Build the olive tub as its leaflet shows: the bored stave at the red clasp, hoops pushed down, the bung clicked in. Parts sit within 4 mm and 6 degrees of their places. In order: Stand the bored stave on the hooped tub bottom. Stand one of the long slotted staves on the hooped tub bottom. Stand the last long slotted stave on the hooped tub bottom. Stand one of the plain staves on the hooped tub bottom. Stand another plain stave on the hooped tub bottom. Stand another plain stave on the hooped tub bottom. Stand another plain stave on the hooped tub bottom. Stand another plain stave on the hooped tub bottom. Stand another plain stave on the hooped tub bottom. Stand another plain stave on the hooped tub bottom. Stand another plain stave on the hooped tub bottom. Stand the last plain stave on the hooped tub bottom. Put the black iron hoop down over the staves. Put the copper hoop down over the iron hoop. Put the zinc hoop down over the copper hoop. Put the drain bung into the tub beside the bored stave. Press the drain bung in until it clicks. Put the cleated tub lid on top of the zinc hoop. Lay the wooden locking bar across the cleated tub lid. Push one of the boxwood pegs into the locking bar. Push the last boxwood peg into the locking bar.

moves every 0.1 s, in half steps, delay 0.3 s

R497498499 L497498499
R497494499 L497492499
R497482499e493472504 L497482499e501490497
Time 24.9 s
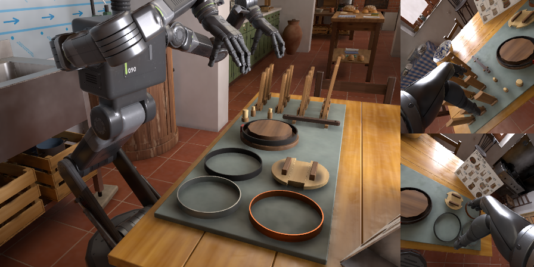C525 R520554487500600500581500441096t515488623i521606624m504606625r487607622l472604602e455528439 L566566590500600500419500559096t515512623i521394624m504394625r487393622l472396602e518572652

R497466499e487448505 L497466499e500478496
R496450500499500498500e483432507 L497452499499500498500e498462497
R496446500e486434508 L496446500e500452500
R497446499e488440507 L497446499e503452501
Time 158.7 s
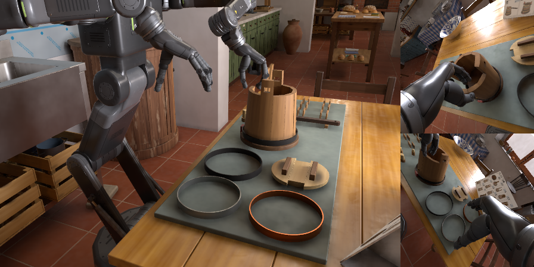C525 R489557447500600501600500509096t515488623i521606624m504606625r487607622l472604602e389512428 L543576521496600497400495491030t515476624i523431626m506431625r490459566l479461559e543511594

L538476605520514498500
L539486607521516497500
L539492607521516497500
L540496606521516497500e479490590
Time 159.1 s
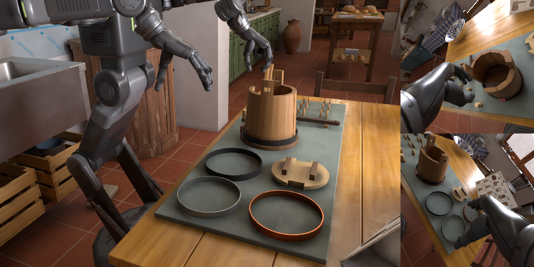C525 R489557447500600501600500509096t515488623i521606624m504606625r487607622l472604602e389512428 L550567540497600508400497500030t515476624i523431626m506431625r490459566l478461560e543502609

L539500607521514497500e474492585
L538502605521514497500e471496583
L539504607521514497500e465504586
L539506607520516496500e460508584
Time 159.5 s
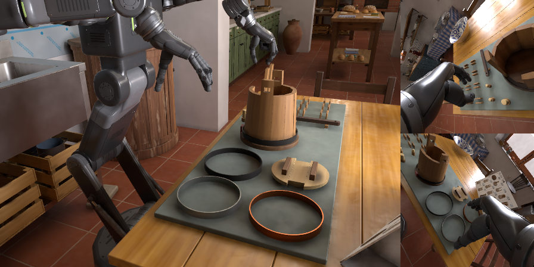C525 R489557447500600501600500509096t515488623i521606624m504606625r487607622l472604602e389512428 L558566562501597523401498511030t515476624i523431626m506431625r490459566l478461560e540500629

L539508607522516495500e457510579
L538508605522516495500e455510571
L537510608523514496500
L536510606523514496500
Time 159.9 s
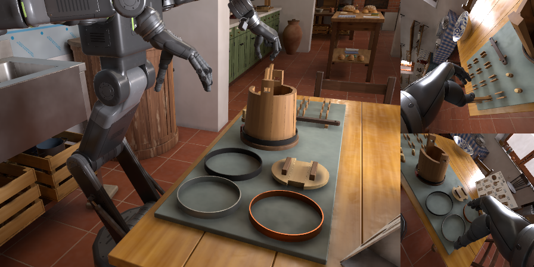C525 R489557447500600501600500509096t515488623i521606624m504606625r487607622l472604602e389512428 L566567585507593537402498522030t515476624i523431626m506431625r490459566l478461560e533500647

L536514606523514496500
L536518606522516495500
L532530599522516495500
L531542593522514495500
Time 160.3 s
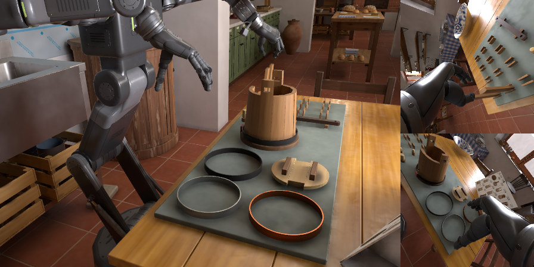C525 R489557447500600501600500509096t515488623i521606624m504606625r487607622l472604602e389512428 L573569604512586549405497530030t515476624i523431626m506431625r490459566l478461560e523503661

L523550570516510496500
L511552537508504498500
Re500498500 L503540510e505514497
L501520497
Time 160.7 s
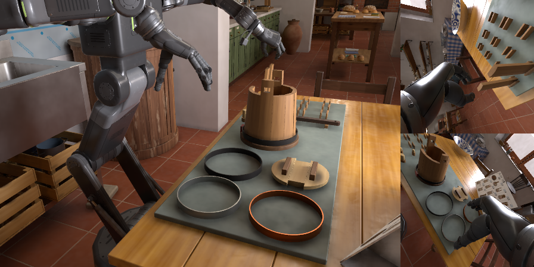C525 R489557447500600500600500509096t515488623i521606624m504606625r487607622l472604602e389512428 L581576628522576562409493540030t515476624i523431626m506431625r490459566l478461560e512509672

hold
hold
hold
hold
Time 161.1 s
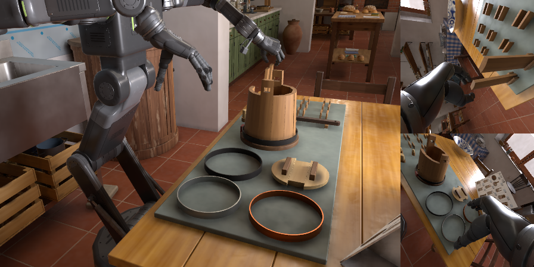C525 R489557447500600500600500509096t515488623i521606624m504606625r487607622l472604602e389512428 L582583631523574563409493541030t515476624i523431626m506431625r490459566l478461560e512512672

hold
L501498497
hold
L501498497
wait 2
L500512500502502499500t500497500i500504500m500502501
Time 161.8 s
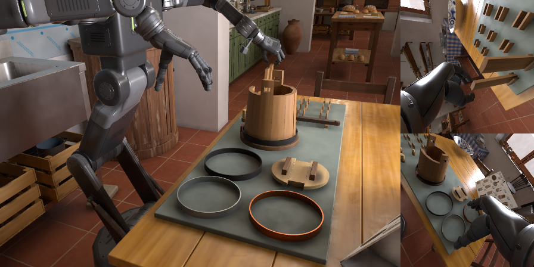C525 R489557447500600500600500509096t515488623i521606624m504606625r487607622l472604602e389512428 L582583630523575563409493541030t515476624i523431626m506431625r490459566l478461560e512512672

L497526499t500491500i500510500m500508501
L497532499t500488500i500512500m500512500
L497528499t500496499i500503499m500502499
L497518499t501500500i500503499m500502499
Lt501498499i500503499m500502499
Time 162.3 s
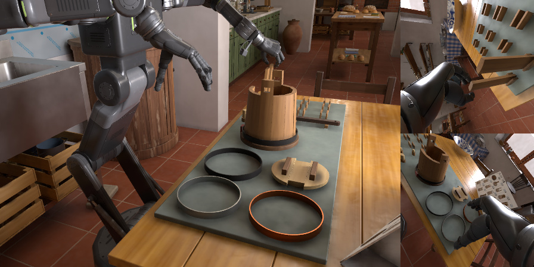C525 R489557447500600500600500509096t515488623i521606624m504606625r487607622l472604602e389512428 L582585630523574563409493542024t515473624i523434626m506433626r490459566l478461560e513513671

Lt501492498i500507499m500506499r500500499l500500499
Lt501486496i499508498m500507498r500500497l501500497
Lt501485496i499508498m500506498
Lr500500497
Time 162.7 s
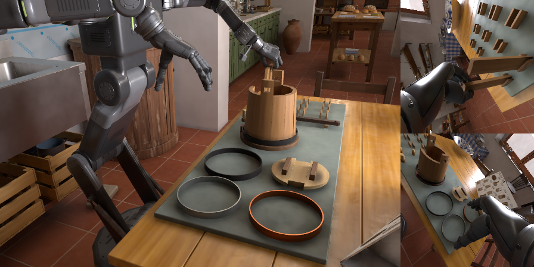C525 R489557447500600500600500509096t515488623i521606624m504606625r487607622l472604602e389512428 L581590630523574563409493542014t515468624i524441625m506439625r490459566l478461560e514513670

L502494499i498508497r500500497l501500498
L500480500t501487496l501500498
L500462500r500500497l500500498
L495450498500502500500m499506497r500500497l500500498
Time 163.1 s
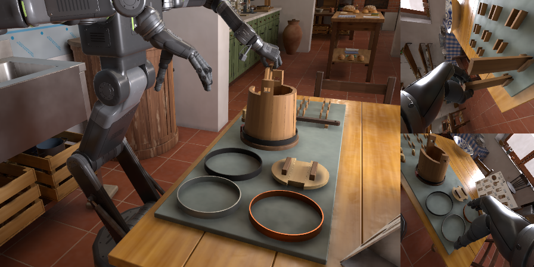C525 R489557447500600500600500509096t515488623i521606624m504606625r487607622l472604602e389512428 L581589630524574563409493542009t515466624i524442626m506442625r490459563l479461557e514513670

L487446493500504500500
L460456477500512500500r500499497l500499498
L432472456500520500500
L420490435500526500500
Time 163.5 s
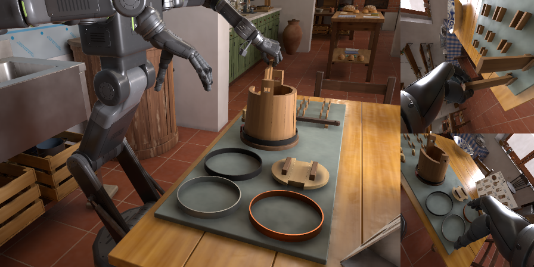C525 R489557447500600500600500509096t515488623i521606624m504606625r487607622l472604602e389512428 L581584630524574563409493542009t515466624i523442625m506442625r490460560l479461555e511513672

L428500419500530500500m500505498r500499499l500499499
L445504405498534501500
L463504397498536501500e554492461
L484500392497536499500r499499499l500499499e561488450
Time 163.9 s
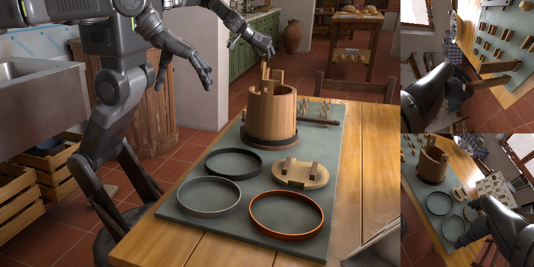C525 R489557448500600500600500509096t515488623i521606624m504606625r487607622l472604602e389512428 L570577621532574559416494553009t515466624i523442625m506442624r490459557l479460552e507513676

L499494391499538498500e561488445
L502490396497538499500e550492449
L500484402496540497500e539490455
L493482405496540497500e535488455
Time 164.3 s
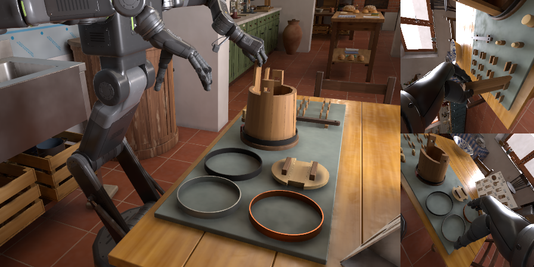C525 R489557447500600500600500509096t515488623i521606624m504606625r487607622l472604602e389512428 L562577600546574548432495573009t515466624i523442625m506442625r490458557l478459551e517512668

L487484407497540499500
L481490405497540499500
L478496407497538499500
L477506405497536499500e536498441
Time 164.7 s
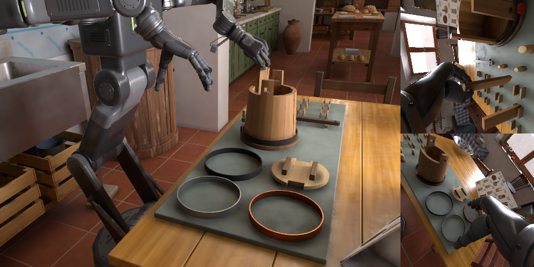C525 R489557447500600500600500509096t515488623i521606624m504606625r487607622l472604602e389512428 L562575578559574533455497589009t515466624i523442625m506442625r490457556l478458551e526510658

L480514406497532499500e536502434
L488520422498520501500e532508434
L495522446498510501500e523514451
L500512475e510508474
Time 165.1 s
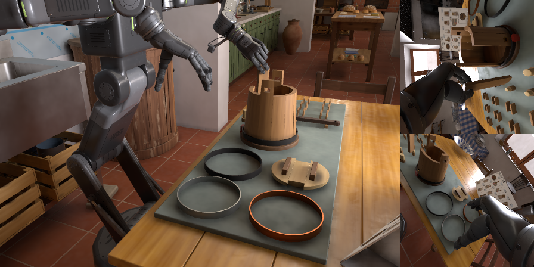C525 R489557447500600500600500509096t515488623i521606624m504606625r487607622l472604602e389512428 L558574557566574515481498598009t515466624i523442625m506442625r490457556l478458551e533509647

hold
L499498503
hold
hold
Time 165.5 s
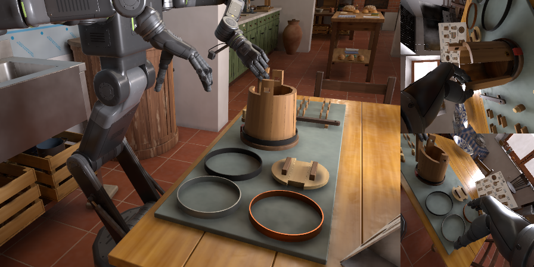C525 R489557447500600501600500509096t515488623i521606624m504606625r487607622l472604602e389512428 L557579544567574508490498600009t515466624i523442625m506442625r490457556l478458551e539511636

hold
L502500503
hold
L500498504
hold
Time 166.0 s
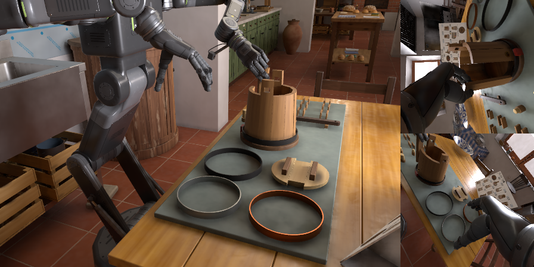C525 R489557447500600501600500509096t515488623i521606624m504606625r487607622l472604602e389512428 L557578544567574507490499600009t515466624i523442625m506442625r490457556l478458551e539511636

hold
hold
L500504491499500503500
L501508481497500504500
L502508478494500501500
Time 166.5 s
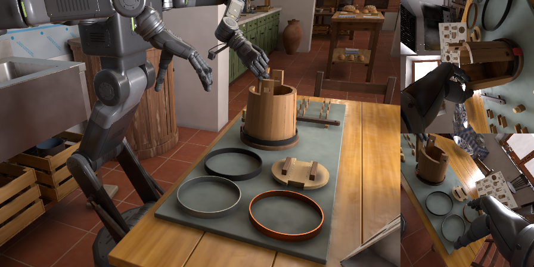C525 R489557447500600501600500509096t515488623i521606624m504606625r487607622l472604602e389512428 L557579545567574507490499600009t515466624i523442625m506442625r490457556l478458551e538511636

L502504483494500497500
L501506490497500495500
L501510493503500494500
L501516493510500497500
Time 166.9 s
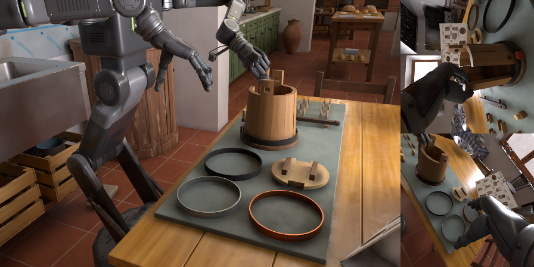C525 R489557447500600501600500509096t515488623i521606624m504606625r487607622l472604602e389512428 L557580541566575505490501600009t515466624i523442625m506442625r490457556l478458551e539512634

L502520492513500499500
L503520494511500503500
L503518498506500503500
L501510502
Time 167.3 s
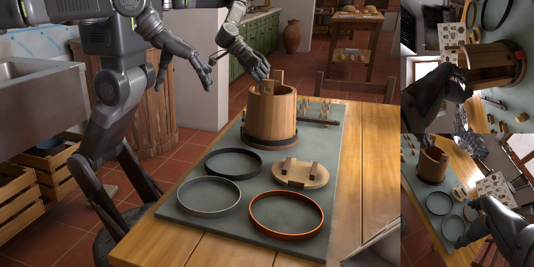C525 R489557447500600500600500509096t515488623i521606624m504606625r487607622l472604602e389512428 L558583539568573508490498599009t515466624i523442625m506442625r490457556l478458551e541514630

L499504503
L499500503
hold
Lt501490497i499506498m500504498
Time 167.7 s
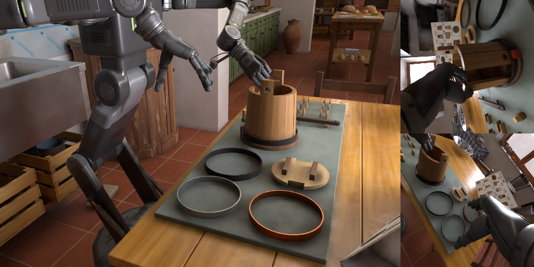C525 R489557447500600501600500509096t515488623i521606624m504606625r487607622l472604602e389512428 L558586538567573512490493599009t515466624i523442625m506442625r490457556l478458551e542514626

Lt500497499i500502499m500501499
Lt500501500i500499500m500499500
Lt500501500i500499500m500499500
Lt500502500i500498500m500498500
Lt500502500i500497500m500497500
Lt500506500i500493500m500494500r500501501l500501501
Lt501507500i500491500m500492500r501503503l500500503
Lr500502506l500501504
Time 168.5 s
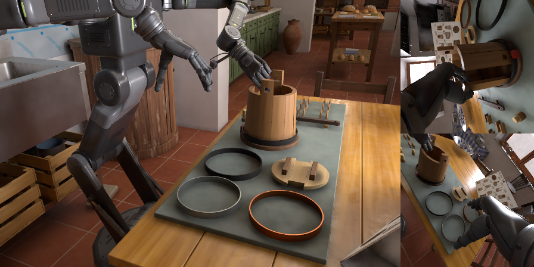C525 R489557447500600501600500509096t515488623i521606624m504606625r487607622l472604602e389512428 L558586538567574512490493599013t514468624i523440625m506440625r490457556l478458551e542515626

Lr500501505l501503504
Lt500501500l501502505
Lr500500502l500500503
Lr500500502l500500503
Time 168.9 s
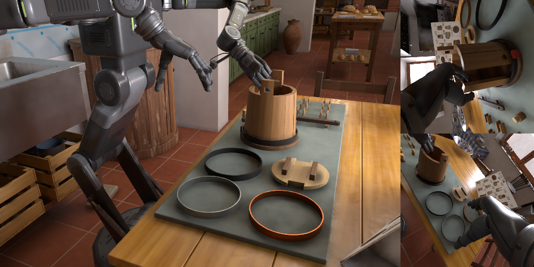C525 R489557447500600501600500509096t515488623i521606624m504606625r487607622l472604602e389512428 L558586538567573512490493599028t515475624i524432625m506432625r490460559l478459553e542515626

Lr500500502
L499496503r500500502
L499482503r500500502l501500501
L499464503r500500502e500472504
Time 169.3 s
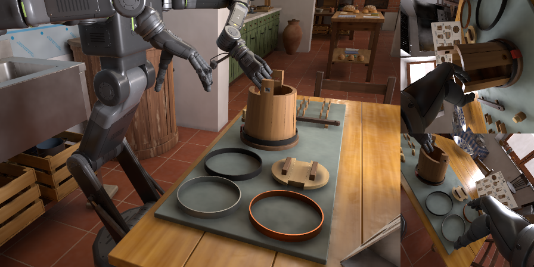C525 R489557447500600501600500509096t515488623i521606624m504606625r487607622l472604602e389512428 L558586538567573512490493599030t515476624i524431625m506431625r490460563l478460558e542515626

L493450508499496503500e498460508
L485444518498490505500
L481446540498480508500
L484452562494472510500
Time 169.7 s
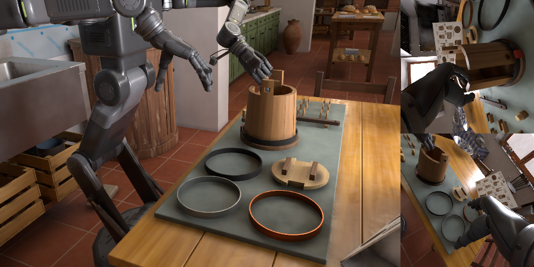C525 R489557447500600501600500509096t515488623i521606624m504606625r487607622l472604602e389512428 L558582539567574511490494599030t515476624i524431625m506431625r490460566l479461560e542512627

L497466577492466511500
L511478585492464511500
L521486587494464510500e470496565
L525490587494464510500e466492567
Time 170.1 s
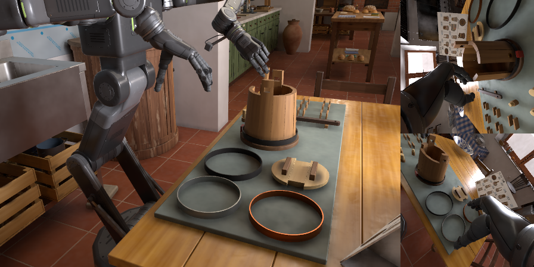C525 R489557447500600501600500509096t515488623i521606624m504606625r487607622l472604602e389512428 L555571548560578519475496597030t515476624i524431625m506431625r490460566l479461560e539506633

L528494587494464510500
L532498590494464510500
L532502590494464510500
L534502591494464510500
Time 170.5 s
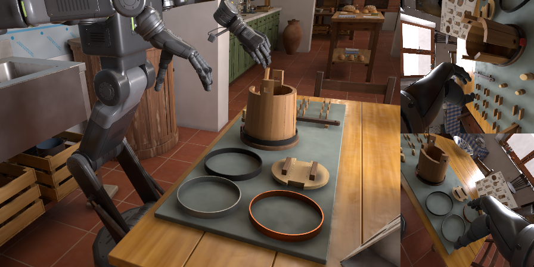C525 R489557447500600501600500509096t515488623i521606624m504606625r487607622l472604602e389512428 L558569566547583528451498587030t515476624i524431625m506431625r490460566l479461560e533505647

L534504591494464510500
L536508590494464510500
L535512588494464510500
L535516588493464508500
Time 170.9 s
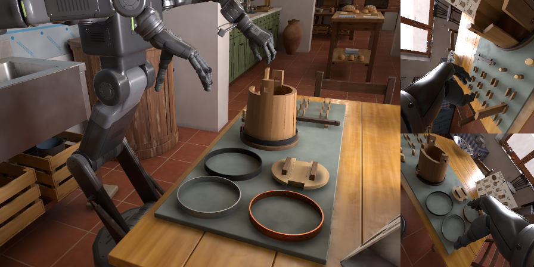C525 R489557447500600501600500509096t515488623i521606624m504606625r487607622l472604602e389512428 L564570585533588535431497572030t515476624i524431625m506431625r490460566l479461560e523507661

L534528586495464507500
L529538577495468507500
L517544548497480504500
Re500502500 L507544517e505500497
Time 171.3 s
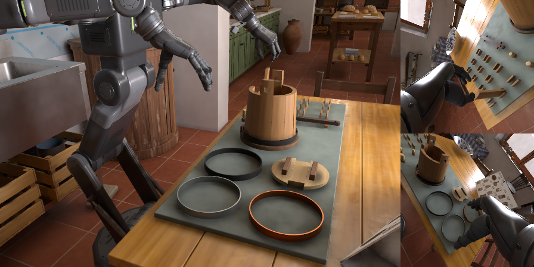C525 R489557447500600501600500509096t515488623i521606624m504606625r487607622l472604602e389512428 L571573604517591537415495552030t515476624i524431625m506431625r490460566l479461560e514510670

L500528500500500500500
L501508497
hold
hold
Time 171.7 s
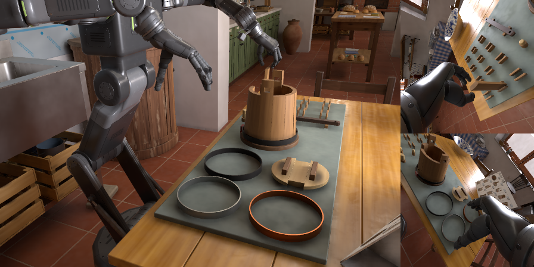C525 R489557448500600500600500509096t515488623i521606624m504606625r487607622l472604602e389512428 L574581613510593537409493541030t515476624i524431625m506431625r490460566l479461560e512512672

hold
hold
hold
L501498497
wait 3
